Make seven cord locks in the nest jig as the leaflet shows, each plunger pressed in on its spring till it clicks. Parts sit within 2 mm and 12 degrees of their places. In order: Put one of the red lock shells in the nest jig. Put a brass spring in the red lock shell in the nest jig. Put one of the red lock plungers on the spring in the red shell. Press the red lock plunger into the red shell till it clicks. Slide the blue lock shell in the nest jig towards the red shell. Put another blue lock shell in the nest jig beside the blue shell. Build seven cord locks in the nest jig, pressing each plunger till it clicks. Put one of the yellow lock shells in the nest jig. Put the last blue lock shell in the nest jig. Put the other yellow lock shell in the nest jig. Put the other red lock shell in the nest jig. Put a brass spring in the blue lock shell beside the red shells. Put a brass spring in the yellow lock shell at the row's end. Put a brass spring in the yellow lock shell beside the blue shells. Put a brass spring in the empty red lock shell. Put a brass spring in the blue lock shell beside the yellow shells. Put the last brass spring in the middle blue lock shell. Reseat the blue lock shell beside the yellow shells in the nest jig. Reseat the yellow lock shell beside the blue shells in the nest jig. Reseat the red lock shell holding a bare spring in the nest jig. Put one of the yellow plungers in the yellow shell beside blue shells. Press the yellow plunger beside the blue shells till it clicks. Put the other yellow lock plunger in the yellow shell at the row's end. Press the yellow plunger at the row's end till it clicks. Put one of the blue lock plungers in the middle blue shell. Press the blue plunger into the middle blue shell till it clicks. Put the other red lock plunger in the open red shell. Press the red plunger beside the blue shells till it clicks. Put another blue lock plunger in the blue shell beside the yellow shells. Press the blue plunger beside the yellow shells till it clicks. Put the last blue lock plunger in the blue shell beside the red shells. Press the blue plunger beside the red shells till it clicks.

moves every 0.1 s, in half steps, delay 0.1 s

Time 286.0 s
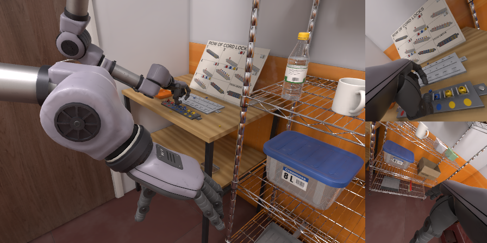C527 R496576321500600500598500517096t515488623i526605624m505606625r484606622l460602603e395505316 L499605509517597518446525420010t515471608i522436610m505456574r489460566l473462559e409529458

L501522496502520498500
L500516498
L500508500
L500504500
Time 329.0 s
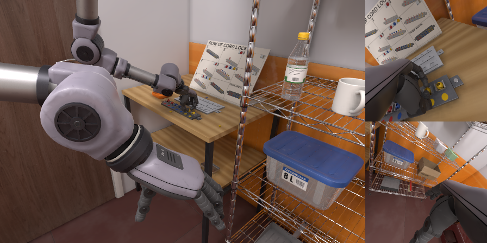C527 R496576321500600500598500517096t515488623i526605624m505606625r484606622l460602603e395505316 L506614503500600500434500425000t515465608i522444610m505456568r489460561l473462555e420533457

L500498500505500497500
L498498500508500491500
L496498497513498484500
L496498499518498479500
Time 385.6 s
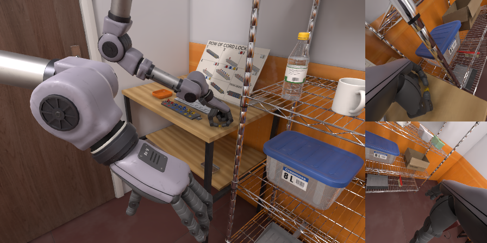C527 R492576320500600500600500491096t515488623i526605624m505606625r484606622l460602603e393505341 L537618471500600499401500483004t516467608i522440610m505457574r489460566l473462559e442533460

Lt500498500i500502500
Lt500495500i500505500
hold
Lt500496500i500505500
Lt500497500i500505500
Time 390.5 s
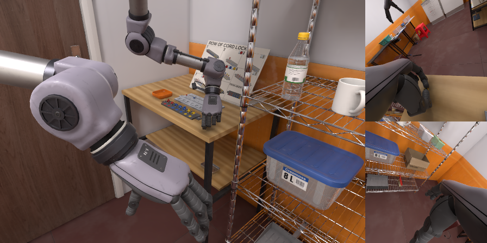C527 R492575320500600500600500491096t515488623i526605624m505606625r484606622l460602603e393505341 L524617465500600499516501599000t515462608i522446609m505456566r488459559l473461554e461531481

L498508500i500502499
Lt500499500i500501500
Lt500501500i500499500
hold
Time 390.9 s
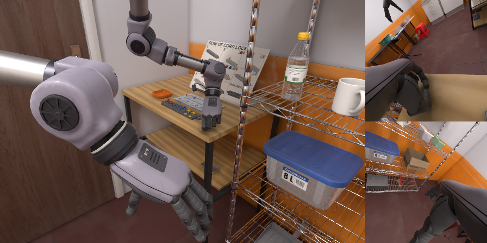C527 R492576320500600500600500491096t515488623i526605624m505606625r484606622l460602603e393505341 L523618465500600499516501599000t515462608i522445610m505456566r488459559l473461554e461531480

Lt500502500i500499500
Lt500502500i500498500
Lt500504500i500497500
Lt500503500i500496500m500501504r500501503l500501502
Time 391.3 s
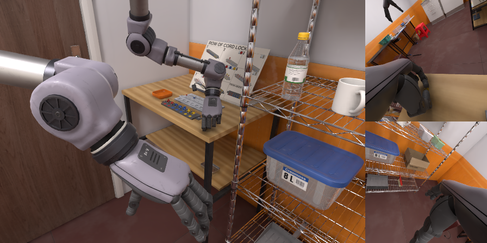C527 R492576320500600500600500491096t515488623i526605624m505606625r484606622l460602603e393505341 L523618465500600500516500599000t515464608i522444610m505456566r488459559l473461554e461531480

Lm500501505r500501505l500501504
Lm500501505r500501505
Lm500500504r500500504l500500503
hold
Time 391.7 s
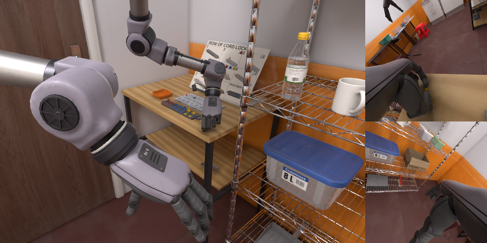C527 R492576320500600500600500491096t515488623i526605624m505606625r484606622l460602603e393505341 L523618465500600500516500599003t515467608i522440610m505457571r489460563l473462557e461531480

Lm500500502r500500502
Ll500500501
Lm500500501
L500498500
L500488502502498500500
L500478502504494503500t500501500i500499500
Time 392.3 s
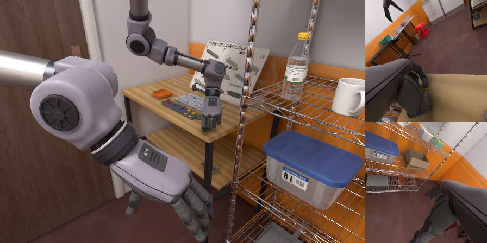C527 R492576320500600500600500491096t515488623i526605624m505606625r484606622l460602603e393505341 L523618465500600500516500599004t515467608i522440610m505457574r489460566l473462559e461531481

L495474503510484510500
L493478505517472517500
L491484506522460523500
L488488508526452523500
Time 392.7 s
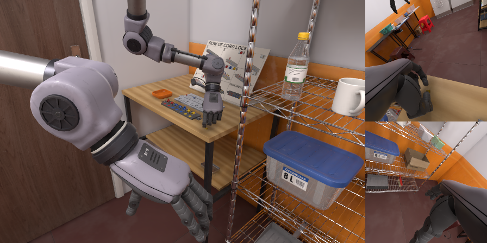C527 R492576320500600500600500491096t515488623i526605624m505606625r484606622l460602603e393505341 L522613467491599508501492600005t515468608i522439610m505457574r489460566l473462559e458530482

L488490510528448522500
L488492510528446522500
L490494508527444519500
L493494507528446515500
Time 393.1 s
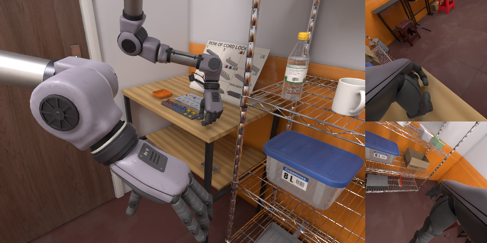C527 R492576320500600500600500491096t515488623i526605624m505606625r484606622l460602603e393505341 L519611469469593520468470590005t515468608i522439610m505457574r489460566l473462559e454530479

L490496508528444513500
L490496508526442511500
L490496508525442507500
L493496507526442503500
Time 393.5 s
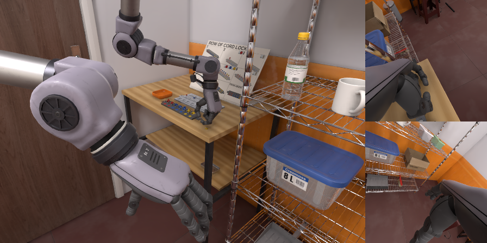C527 R492576320500600500600500491096t515488623i526605624m505606625r484606622l460602603e393505341 L516610471452585521439451562005t515468608i522439610m505457574r489460566l473462559e451531475

L493498505524442501500
L495498505523442498500
L497498507523442494500
L495498505522440492500
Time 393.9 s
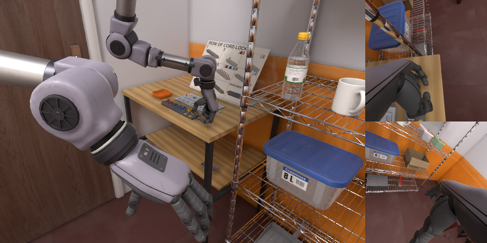C527 R492576320500600500600500491096t515488623i526605624m505606625r484606622l460602603e393505341 L515609472445583513421444523005t515468608i522439610m505457574r489460566l473462559e446532470

L495498505520440490500
L497498506519442485500
L499498504518442481500
L500498502516442479500
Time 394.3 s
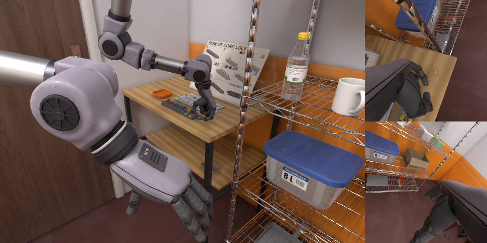C527 R492576320500600500600500491096t515488623i526605624m505606625r484606622l460602603e393505341 L514608473449586502415451479005t515468608i522439610m505457574r489460566l473462559e441531464

L500498502513442474500
L500498502511444472500
L500500500510444469500
L503500496506446467500
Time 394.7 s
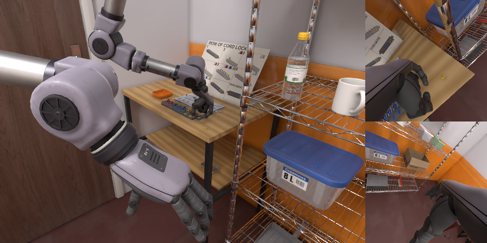C527 R492576320500600500600500491096t515488623i526605624m505606625r484606622l460602603e393505341 L515608473467594493425469442005t515468608i522439610m505457574r489460566l473462559e435530458

L503502494503448462500
L501504494502448460500
L500504492498450459500
L502506490492454458500
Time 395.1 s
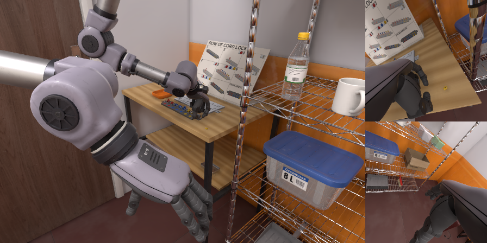C527 R492576320500600500600500491096t515488623i526605624m505606625r484606622l460602603e393505341 L517609471501599487449490414005t515468608i522439610m505457574r489460566l473462559e428527451

L500508488490456457500
L500510488487460459500
L501512486487466463500
L500512488486472469500
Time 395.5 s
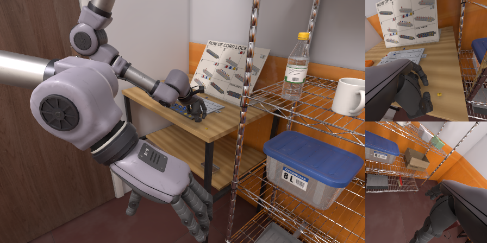C527 R492576320500600500600500491096t515488623i526605624m505606625r484606622l460602603e393505341 L518611469533593484473493404005t515468608i522439610m505457574r489460566l473462559e425525448

L500512490488480475500
L499512494491486482500
L498508498
L500506500496498497500
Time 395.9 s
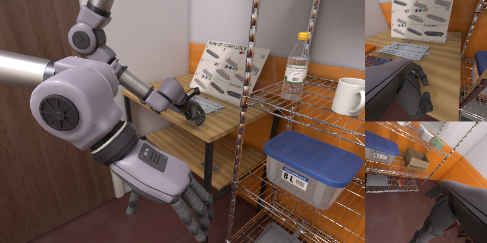C527 R492576320500600500600500491096t515488623i526605624m505606625r484606622l460602603e393505341 L519613467546587483482490402005t515468608i522439610m505457574r489460566l473462559e425525448

hold
hold
hold
L511506496500508498500
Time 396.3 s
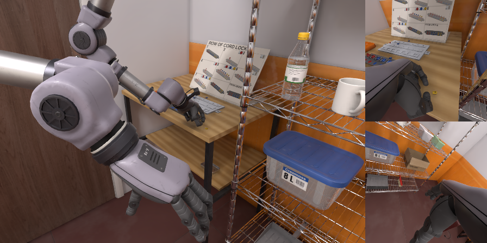C527 R492576320500600500600500491096t515488623i526605624m505606625r484606622l460602603e393505341 L519613467547587482482489402005t515468608i522439610m505457574r489460566l473462559e425525448

L520514494502516498500
L517518495502514500500
L509516498500506500500
L502514498
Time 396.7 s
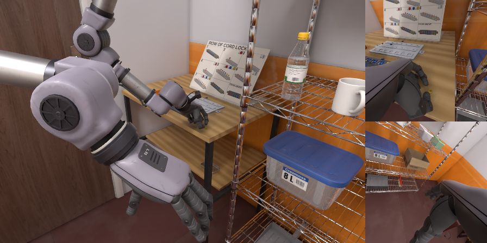C527 R492576320500600500600500491096t515488623i526605624m505606625r484606622l460602603e393505341 L522616466545587479475490404005t515468608i522439610m505457574r489460566l473462559e427526450

L500512500
L500508500
L500504500
hold
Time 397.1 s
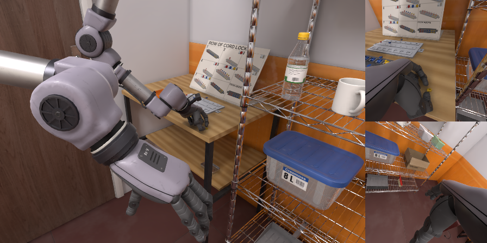C527 R492576320500600500600500491096t515488623i526605624m505606625r484606622l460602603e393505341 L522618466546586479474490404005t515468608i522439610m505457574r489460566l473462559e428527450

L500502500
Lt500498500i500502500
Lt500495500i499505500
hold
Lt500496500i499505500
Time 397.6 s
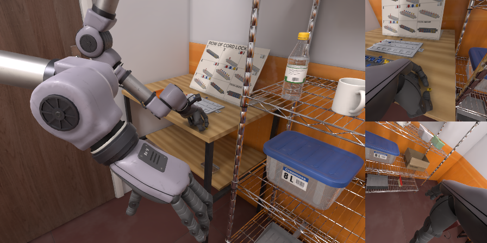C527 R492576320500600500600500491096t515488623i526605624m505606625r484606622l460602603e393505341 L522618466546586479474490404001t515465608i522442610m505457574r489460566l473462559e429527450

Lt500497500i499505500
Li499505500
Lt500501500i500502500
Lt501499499i500503498m500500499r500500499l500500499
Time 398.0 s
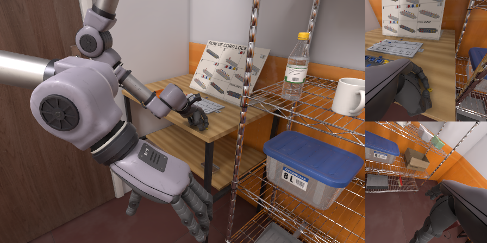C527 R492576320500600500600500491096t515488623i526605624m505606625r484606622l460602603e393505341 L522618466546586479474490404000t515463609i521447611m505457574r489460566l473462559e429527450

Lt501497498i500503497m500500497r500500497l500500497
Lt501496498i500504497
Li500504498m500500497r500500497
Lm500500497r500500497l500500498
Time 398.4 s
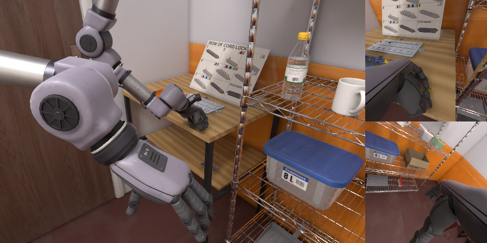C527 R492576320500600500600500491096t515488623i526605624m505606625r484606622l460602603e393505341 L522618466546586479474490404000t516464608i521447610m505457571r489460563l473462557e429527450

Lm500500497l500500498
L500498500
L500486500m500500497r500499498l500499498
L500474500502502500500i500503498
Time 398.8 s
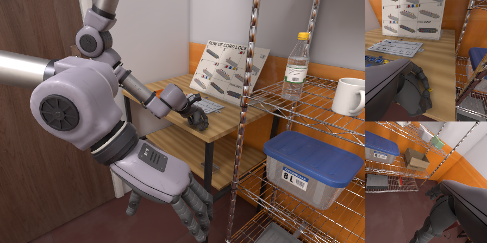C527 R492576320500600500600500491096t515488623i526605624m505606625r484606622l460602603e393505341 L522618466546586479474490404000t516464608i521447610m505457568r489460561l473462555e429527450

L497470504508508501500t500497499m500500499r500499499
L497472507516514503500m500500501r500500501l500500501
L497476514524520502500
L497480516528524503500
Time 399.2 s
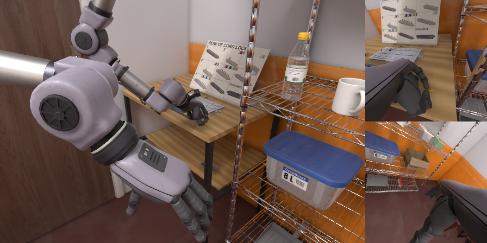C527 R492576320500600500600500491096t515488623i526605624m505606625r484606622l460602603e393505341 L521612467543589483468497405000t515464609i521447610m505457567r488459560l473461554e425525450

L497484516528526503500
L495486515530526504500
L495490513530526504500
L495490513528526503500
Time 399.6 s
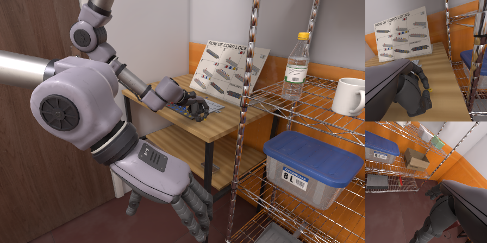C527 R492576320500600500600500491096t515488623i526605624m505606625r484606622l460602603e393505341 L520609471538592494451515414000t515464609i521447610m505456568r488459560l473461555e423524454

L495492515528526503500
L495492515528526503500
L493494515530526504500
L495494515530526504500
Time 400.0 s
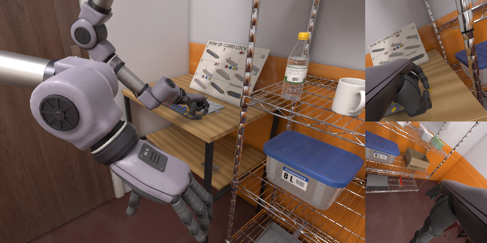C527 R492576320500600500600500491096t515488623i526605624m505606625r484606622l460602603e393505341 L519607474536593507436530430000t515464609i521447610m505456568r488459560l473461555e422522460

L495494515528526503500
L495494515528524505500
L493494515528524505500
L493496515530526504500
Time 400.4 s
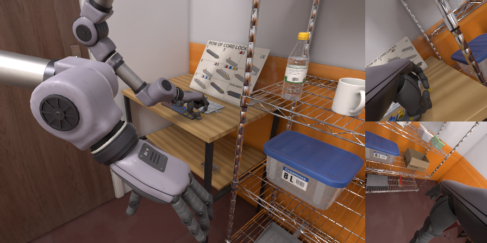C527 R492576320500600500600500491096t515488623i526605624m505606625r484606622l460602603e393505341 L518606478535591520423541450000t515464609i521447610m505456568r488459560l473461555e422520466

L493496515528526503500
L495496515528526503500
L495496515528526503500
L495498515530526504500
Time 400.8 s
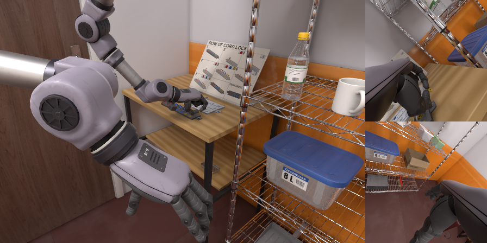C527 R492576320500600500600500491096t515488623i526605624m505606625r484606622l460602603e393505341 L517605482538587532415547474000t515464609i521447610m505456568r488459560l473461555e422518472

L493498515529526506500
L493498515528526505500
L493498517528526505500
L493498517530526504500
